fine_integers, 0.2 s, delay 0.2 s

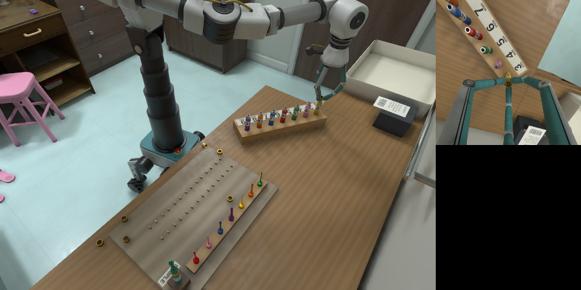R 706 75 128, 0 3 -100, 37 93 2, 12, tips 0 -12 199, 10 6 199, -11 7 199. Base. Camera 724 -790 724, -31 60 -74, 89 45 -1
70574,7499,12792,-5922,-30828,-399,1197,0,-1218,19859,1027,586,19896,-1098,724,19858,0,0,0

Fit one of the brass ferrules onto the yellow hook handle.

70749,7516,12173,-5922,-30808,-446,1228,0,438,19296,-1436,-824,18748,1437,-663,18682,-12,4,0
